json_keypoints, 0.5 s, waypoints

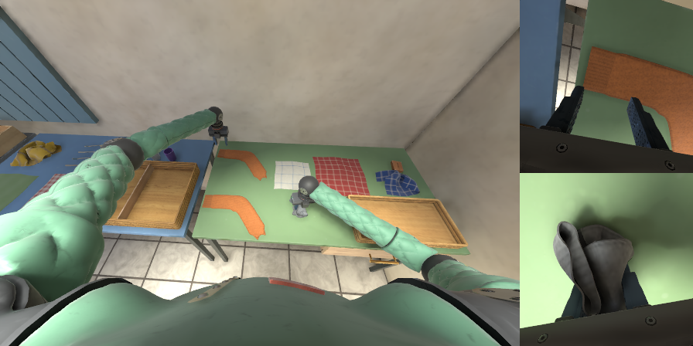R 563 -214 816, 0 1 -100, 12 -99 -1, 31. L 970 247 902, 0 0 -100, -5 -100 0, 56. Base. Head 0 52. Camera 140 -1 1668, 61 0 -79, 0 -100 0
{"right": {"points": [563.3, -215.3, 936.5, 560.0, -188.4, 816.9, 566.0, -238.8, 816.1]}, "left": {"points": [969.2, 246.4, 1021.8, 967.7, 209.1, 901.7, 971.4, 284.6, 901.9]}, "base": [0.0, 0.0, 0.000], "head": [0.000, 0.907]}

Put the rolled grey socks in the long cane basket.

{"right": {"points": [560.8, -220.1, 981.4, 558.4, -195.8, 861.5, 564.0, -242.9, 861.2]}, "left": {"points": [969.4, 246.4, 1021.7, 967.9, 209.0, 901.6, 971.5, 284.5, 901.8]}, "base": [0.0, 0.1, 0.000]}
